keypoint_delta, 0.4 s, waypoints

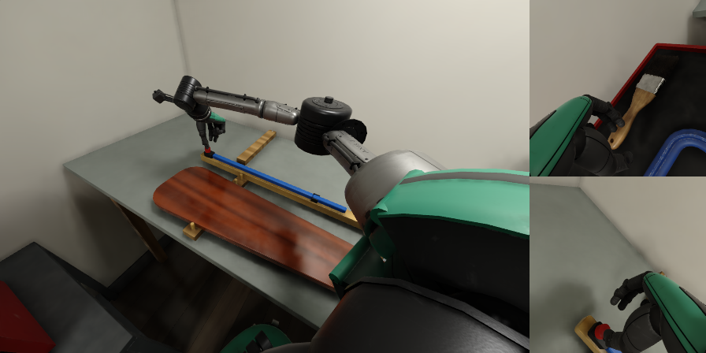R -171 350 565, 0 100 0, 21 0 98, 35, tips 14 20 124, 24 70 125, 7 70 125, -10 41 66, -22 39 60. L -764 278 -59, 0 100 1, 64 0 -77, 37, tips 15 -21 125, 24 -72 126, 7 -73 125, -10 -40 66, -22 -39 59. Base. Head -39 36. Camera 439, 5 67 74, 100 -8 0

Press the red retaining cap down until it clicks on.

R501509502505500517498499484t502511500i500501500m500500500r500500499l501500500 L500500502502501497496501504t500501500i500500500m500499500r500500500l500500500 B500500500 E501500
